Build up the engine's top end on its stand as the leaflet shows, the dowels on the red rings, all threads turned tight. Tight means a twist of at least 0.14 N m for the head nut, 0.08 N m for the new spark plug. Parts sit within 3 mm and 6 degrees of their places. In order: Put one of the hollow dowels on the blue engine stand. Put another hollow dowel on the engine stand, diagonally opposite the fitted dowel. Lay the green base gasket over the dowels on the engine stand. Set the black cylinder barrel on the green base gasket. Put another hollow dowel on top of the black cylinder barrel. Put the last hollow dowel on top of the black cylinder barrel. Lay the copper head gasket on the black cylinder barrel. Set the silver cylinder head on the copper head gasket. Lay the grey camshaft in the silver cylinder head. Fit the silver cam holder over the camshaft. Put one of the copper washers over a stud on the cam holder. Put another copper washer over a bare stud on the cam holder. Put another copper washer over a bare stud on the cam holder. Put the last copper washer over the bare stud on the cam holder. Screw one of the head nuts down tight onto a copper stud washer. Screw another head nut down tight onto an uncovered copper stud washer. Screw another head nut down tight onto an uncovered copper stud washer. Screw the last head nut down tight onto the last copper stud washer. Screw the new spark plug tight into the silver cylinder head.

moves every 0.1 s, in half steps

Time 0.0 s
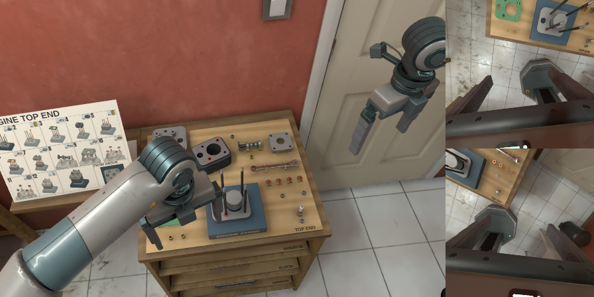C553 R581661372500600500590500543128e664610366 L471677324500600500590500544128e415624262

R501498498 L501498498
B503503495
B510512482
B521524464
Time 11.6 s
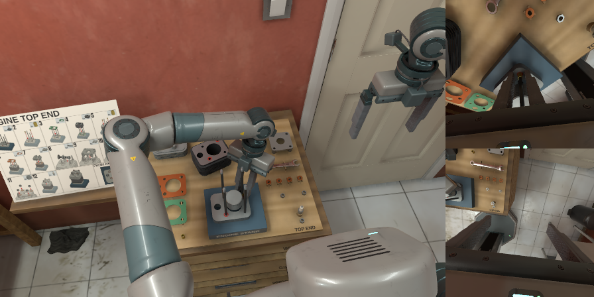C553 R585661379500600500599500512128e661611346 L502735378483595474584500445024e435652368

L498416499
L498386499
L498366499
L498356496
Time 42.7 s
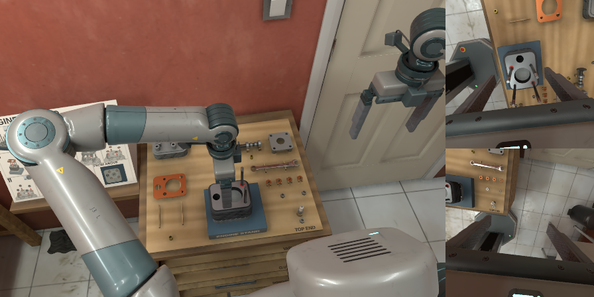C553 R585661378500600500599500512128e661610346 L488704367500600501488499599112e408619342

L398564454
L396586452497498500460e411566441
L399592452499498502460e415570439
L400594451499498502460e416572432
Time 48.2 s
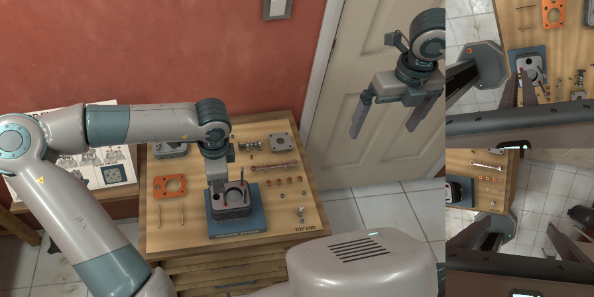C553 R585662379500600500599500512128e661610346 L487694361499600500488500599010e407613337

L523508504
hold
hold
hold
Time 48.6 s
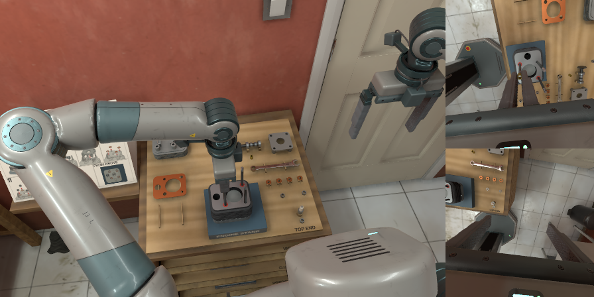C553 R585661378500600500599500512128e661610346 L490695362500600500488500599010e410613339

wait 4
L497500497
hold
hold
L497502500
L497506500
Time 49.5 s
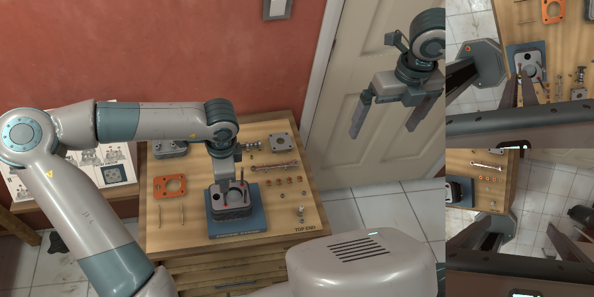C553 R585661378500600500599500512128e661610346 L490695362500600500488500599010e409613339

L497510500
L498516499
L498530499
L497548497
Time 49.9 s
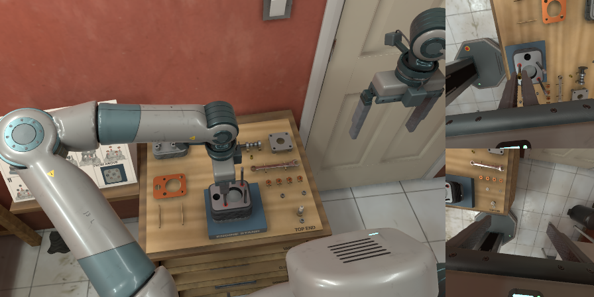C553 R585661378500600500599500512128e661610346 L490698362500600500488500599010e409614340

L497572497e504534524
L497586497
L497596497
L497592497
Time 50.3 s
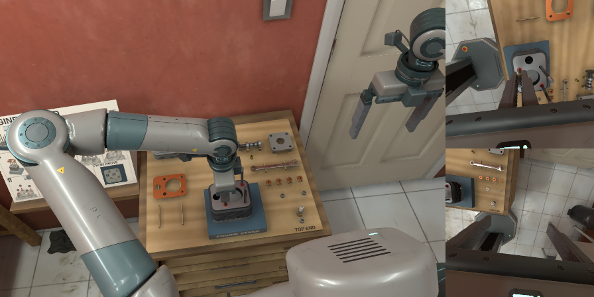C553 R585661378500600500599500512128e661610346 L490711362500600500488500599010e410620344

L497576497
L497556497
L497532497
hold
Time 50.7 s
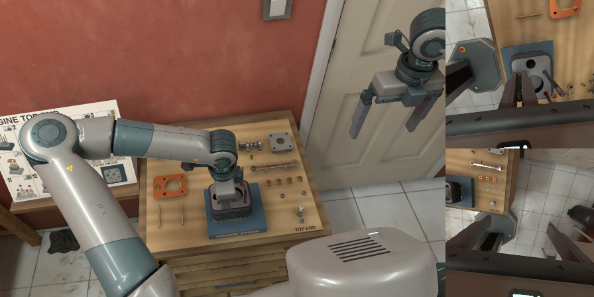C553 R585661379500600500599500512128e661610346 L490720362500600500488500599010e410626347

hold
hold
hold
L498502499500500500514
hold
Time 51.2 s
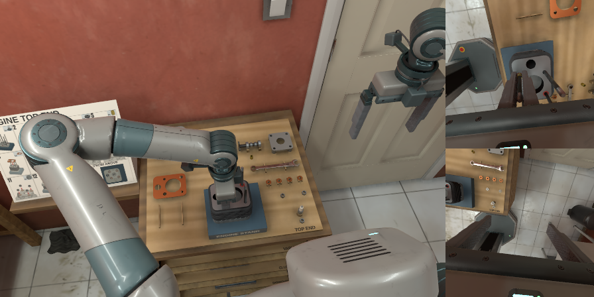C553 R585661378500600500599500512128e661610346 L489720362500600500488500599024e410627347

hold
hold
hold
hold
L498486499
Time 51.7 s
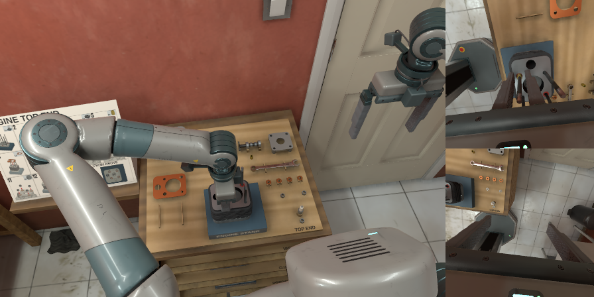C553 R585661378500600500599500512128e661610346 L489720362500600500488500599024e410627347

L498462499e500474487
L498428499
L500392497
L503368503500502500504
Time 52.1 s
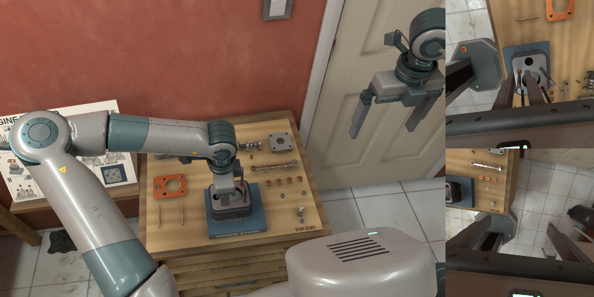C553 R585661379500600500599500512128e661610346 L489710362500600500488500599024e410621344

L507356514500506500500e507432464
L515366541500514500500e523444482
L529392574500526500500e541464511
L541432604500534500500e559494542
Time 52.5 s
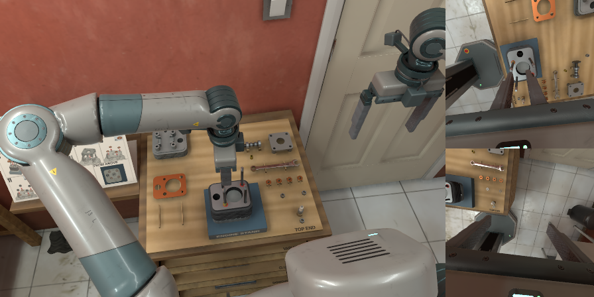C553 R585661378500600500599500512128e661610346 L492690369500600500496500600028e412612340

L550472625500542500500e572516563
L552510632500544500500
L550544630502544501500
L545574618502540501500
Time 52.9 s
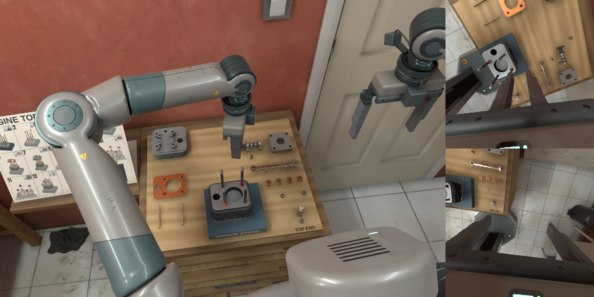C553 R585662379500600500599500512128e661610346 L500691389500600499519501598028e422616350

L541596607503536500500
L535614595503532500500
L532626587503528500500e552588556
L528632578503526500500e554590553
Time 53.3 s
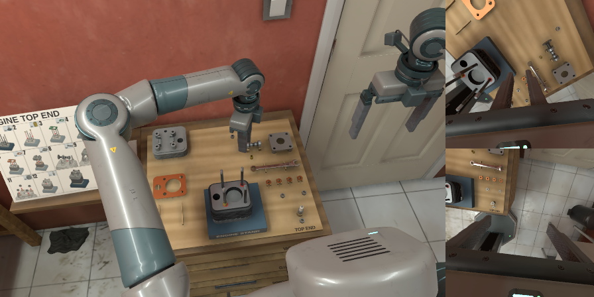C553 R585661379500600500599500512128e661610346 L505705403500600499533501594028e432628361

L528634576503526500500e554590548
L527636574503526500500e557594545
L528636573503526500500e560594540
L523626566503522500500
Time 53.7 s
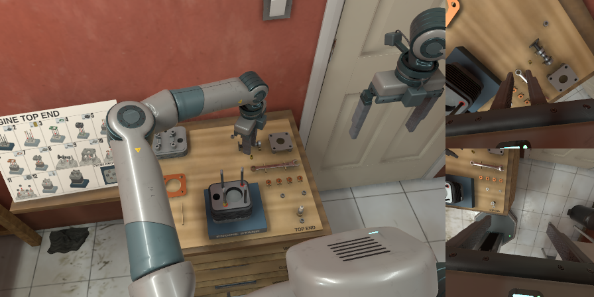C553 R585661379500600500599500512128e661610346 L510728416500600499547501588028e440641368

L521608556503520500500
L514578540503514500500
L508546522
hold
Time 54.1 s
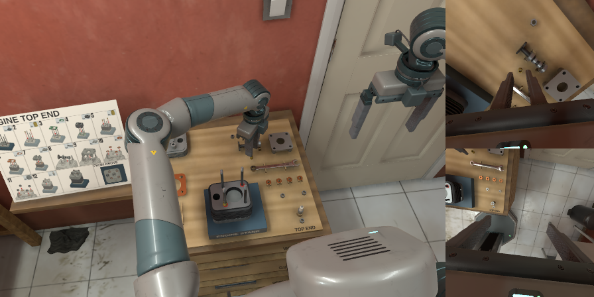C553 R585661379500600500599500512128e661610346 L512740423500600500554501584028e447651371

hold
hold
hold
L500512500
L500528500
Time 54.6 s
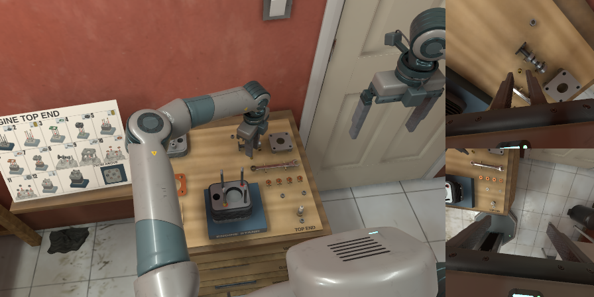C553 R585661378500600500599500512128e661610346 L512741423500600500554500584028e447652372

L500544497
L500552497
L500548497
L498536499
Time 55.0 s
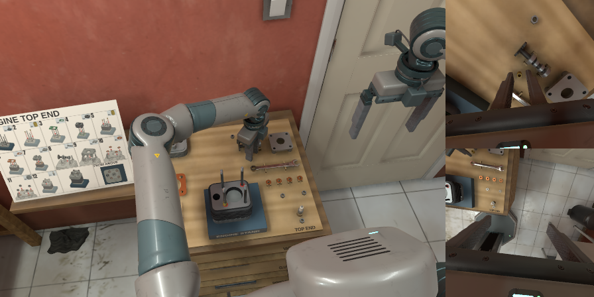C553 R585661379500600500599500512128e661610346 L512748423500600500554500584028e448657372

L498520499
hold
hold
L497500497500500500479
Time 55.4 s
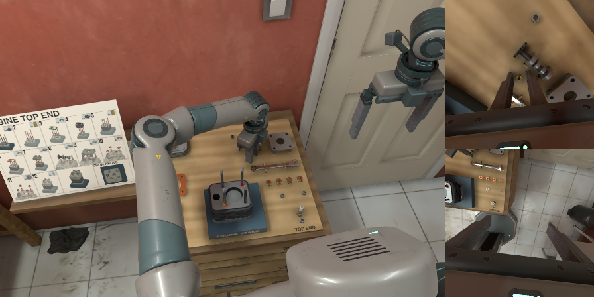C553 R585661379500600500599500512128e661610346 L512751423500600500554500584028e448658372

hold
hold
hold
L500494497
L499476494501500498497
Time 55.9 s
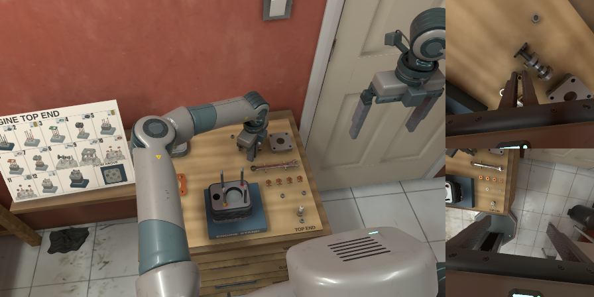C553 R585661379500600500599500512128e661610346 L512751423500600500554500584010e448658372

L496450489501500498497
L493418471501500498497
L489394451500500500497
L486378436500500500497
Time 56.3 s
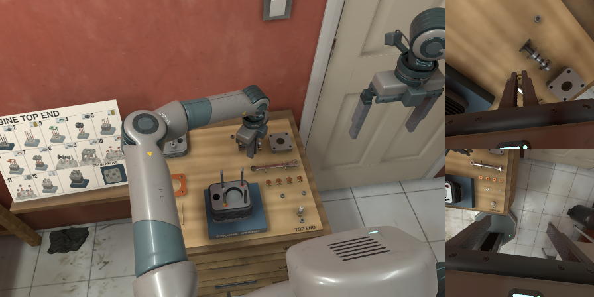C553 R585661379500600500599500512128e661610346 L511739419500600501554499584010e445652371

L481372426497500500497e451416472
L480370424498500499497e453412469
L480370421497500500497
L480370421499500502497
